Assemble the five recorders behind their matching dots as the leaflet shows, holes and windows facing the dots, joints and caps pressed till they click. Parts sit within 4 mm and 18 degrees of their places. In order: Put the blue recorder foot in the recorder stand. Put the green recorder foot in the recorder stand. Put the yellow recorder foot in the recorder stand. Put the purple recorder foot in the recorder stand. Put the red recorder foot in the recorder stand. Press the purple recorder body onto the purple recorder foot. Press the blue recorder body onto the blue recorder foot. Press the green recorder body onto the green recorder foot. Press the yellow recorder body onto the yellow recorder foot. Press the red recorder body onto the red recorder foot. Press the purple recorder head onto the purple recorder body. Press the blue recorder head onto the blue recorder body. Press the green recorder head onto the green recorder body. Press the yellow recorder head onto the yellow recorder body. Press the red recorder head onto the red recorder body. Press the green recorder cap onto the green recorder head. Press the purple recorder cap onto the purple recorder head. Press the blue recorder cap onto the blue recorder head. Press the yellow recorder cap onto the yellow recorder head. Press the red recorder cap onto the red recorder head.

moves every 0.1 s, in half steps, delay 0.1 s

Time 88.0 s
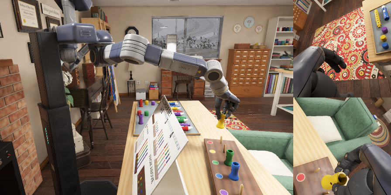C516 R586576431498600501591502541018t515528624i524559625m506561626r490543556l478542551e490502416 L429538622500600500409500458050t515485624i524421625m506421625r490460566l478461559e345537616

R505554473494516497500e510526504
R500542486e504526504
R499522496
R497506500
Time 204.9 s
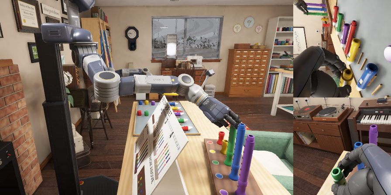C516 R583568404574567513517500401020t516526625i523561625m505561625r490543556l478541551e465533406 L533593601572570497502503600017t515470624i524437625m506438625r490458556l478458551e423557621

R494494500t500494499i500508500m500509500r500499502l500499501 L512490383522520479500e519510482
R483476500t500487499i500516500m500516500r500497503l500498505 L515492380523522478500e527506482
R472456499t499488500i500515500m501514500r500499505 L515494380523522478500
R459448509504500504500t499493500r500499503e478476480 L512494380522520479500t503480493i498512496m499509495r500499500
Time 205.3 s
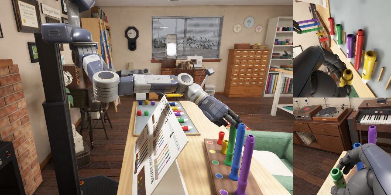C516 R582566403574567513516501401037t516520624i523571625m505572625r490542558l478540552e463532405 L536591576581558496516485598017t515470624i524437625m506438625r490458556l478458551e427558618

R453452526510500510500m501503500r500500502l501500502e482468481 L511494381522520479500t503478492i498513496m499511495
R462472550518500519500r500500502e506470494 L512494383523522478500t504475491i498514495
R474494572528500526500r500500502l500500502e528478509 L515496383523522478500m500511495
R486506583532498530500r500500502l500500502e541486519 L515498383523520481500
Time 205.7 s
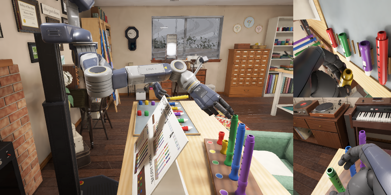C516 R573558409569571518516509402052t515513624i523580625m506581625r490541561l479539556e460527401 L540590549589546491527465590017t515470624i524437625m506439625r490457556l478458551e437557612

R490512585532498533500r500500502e548488526 L515496383523520481500t503476491
R490514585532500533500r500500502l500500502e553490532 L515494383523522478500
R488514583533500532500r499500502e549494534 L512496386522522479500
R488516583533498532500e546500536 L511496396519518482500
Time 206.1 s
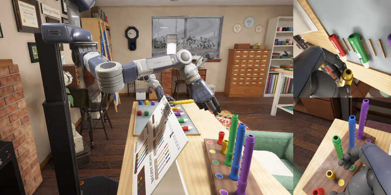C516 R571560428551578536510536407053t515513624i523580625m506581625r490541564l478539559e469524406 L544589522593534484533445577017t515470624i524438625m506439625r490457556l478458551e451553601

R490516582532498530500r500499501l501500500e547502541 L509496411517514483500
R490520582532500530500e549504545 L507498435510510490500
R491520583532500530500e546506548 L505496456503504497500
R491522583532500530500e544510552 L500496477
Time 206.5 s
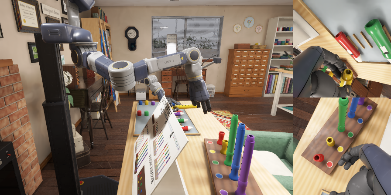C516 R568565446532576556499559420053t515513624i523580625m506581625r490540566l479539559e479525414 L547588501594525477534432565017t515470624i524438625m506439625r490457556l478458551e460549588

R491522580532500530500e544508555 Lt502483495i498510497m500508497
R493522571528498529500
R495522561524498525500
R496520548515500513500
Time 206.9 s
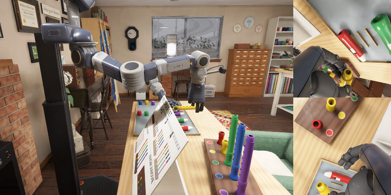C516 R567570464515566573484575436053t515513624i523580625m506581625r490540566l479539559e487526425 L547588498594525477535432565017t515470624i524437625m507438625r490457556l478458551e461548585

R498516535507500504500
R497508520
hold
R496498501500500500500
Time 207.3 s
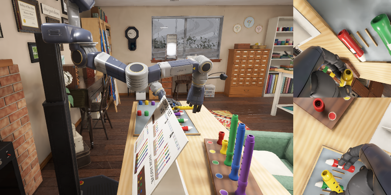C516 R567573472511561578479578442053t515513624i523580625m506581625r490540566l479539559e490528430 L547588498594526477535432565017t515470624i524437625m507439625r490457556l478458551e461548585

R497498500
hold
hold
hold
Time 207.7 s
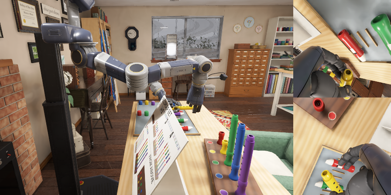C516 R567573472511561578479578442053t515513624i523580625m506581625r490540566l479539559e490528430 L547588498594526477535432565017t515470624i524437625m507439625r490457556l478458551e461548585

L497498503
L496498504
hold
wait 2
R498508513500502503500t500506500i500495500m500495500
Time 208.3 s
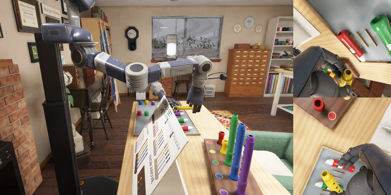C516 R567573472511561578479578442053t515513624i523580625m506581625r490540566l479539559e490528430 L547588499594526477535432565017t515470624i524437625m507439625r490457556l478458551e461548585

R501520524
R501524530501500501500i500495500m500495500
R501522530501500501500t500504500i500495500m500495500
R499516525i500495500m500495500
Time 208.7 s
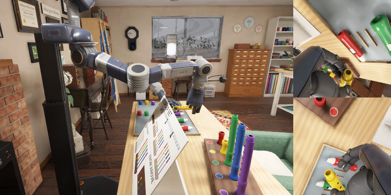C516 R567577476510561579477578442042t515518624i523576625m506576625r490540566l479539559e491530434 L547588499594526477535432565017t515470624i524437625m507439625r490457556l478458551e461548585

R498512518t500503500i500495500m500495500
R497506511t500503500i500495500m500495500
R497502506t500504500i500496500m500495500
R498500504t500504500i500495500m500495500 Lt503482495
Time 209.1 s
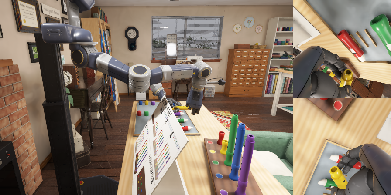C516 R568580480510561579477578442032t515521624i523569625m506569625r490540566l479539559e492531436 L547588499594526477535432565017t515470624i524437625m507439625r490457556l478458551e461548585

Rt500504500i500495500m500495500
Rt500504500i500495500m500495500
Rt500504500i500495500m500495500
R496498501t500504500i500495500m501500500
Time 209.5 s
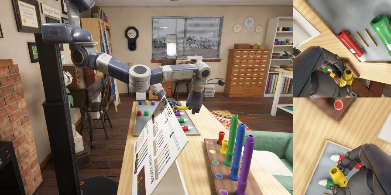C516 R568581481510561579477578442022t515526624i523563625m506563625r490540566l479539559e493531437 L547588499594526477535432565017t515470625i524437625m507439625r490457556l478458551e461548585

Rt500499500i500497500m500501500
Rt501510498i500496499m500495498r500500499l500500499 Lt502487496i498508498m499506498
Rt501520494i499492496m499490496r500500497l500500497 L496498501t501495499i499503499m500502499
Rt502527491i498488495m499487495 Lt500501500i500499500m500499500
Rt502525491r500500497l501500497 L494498503t500502500i500498500m500498500
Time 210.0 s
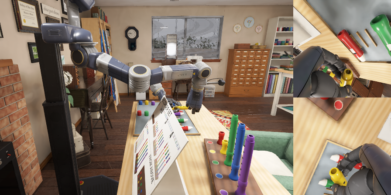C516 R568581480510561579477578442018t515528624i524560625m507562625r490540564l479539558e493531437 L547588499594525477535432565018t515471625i523437626m506439625r490457556l478458551e461548585

Ri498488496m499487495r500500497 Lt500503500i500497500m500497500
Rt503525491r500500497l501501498 L494500503t500504500i500496500m500496500
R499496499r500500497l500500498 L491500505t500507500i500493500m500492500r500501502l500502504
R509488486496500496500 L480500514t500505500m500493500r500502506l500501503
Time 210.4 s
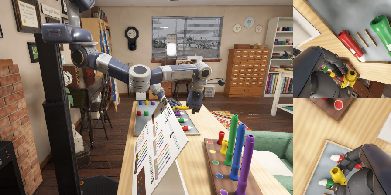C516 R568581481510561579477578442017t515529624i524560625m506562626r490540561l479540555e493531437 L547588499594526477535432565025t515474625i524433626m506435625r490457556l478458551e461548586

R520478469490500493500m500487494r500501497l500500498 L467504523r500501504l501502505
R526470452480500485500e504466493 L458506537496494507500l501500503
R528460440474500478500 L457506550490488515500r500500502l500500503
R530452427468500472500t502524492i497487495r499501499l500501499 L465504556485482522500l500500502
